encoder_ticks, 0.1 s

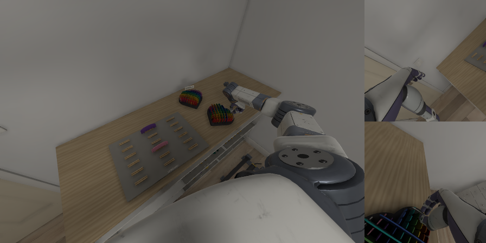R joints 46 61 -58 64 44 -85 114, 501 -628 67, 4 7 -100, -32 -94 -8, 4, tips 15 36 124, 21 55 122, 5 55 123, -10 41 67, -21 38 63. L joints -51 79 97 111 93 -99 10, 357 513 489, 0 0 -100, -100 0 0, 96, tips 15 12 123, 21 -106 124, 4 -106 125, -13 -107 122, -28 -104 102. Torso joints 831. Base. Head -26 50. Camera 119 -34 687, 57 -28 -77, -44 -90 0
2568,2743,1383,2776,2554,1085,3346,4,15,36,124,21,55,122,5,55,123,-10,41,67,-21,38,63,1470,2945,3155,3309,3107,921,2160,96,15,12,123,21,-106,124,4,-106,125,-13,-107,122,-28,-104,102,831,0,0,2048,1748,2621

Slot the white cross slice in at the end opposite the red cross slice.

2568,2743,1383,2776,2554,1085,3346,10,15,33,123,20,60,123,5,59,123,-11,40,67,-21,38,63,1470,2945,3155,3309,3107,921,2160,96,15,12,123,21,-106,124,4,-106,125,-13,-107,122,-28,-104,102,831,0,0,2048,1749,2621
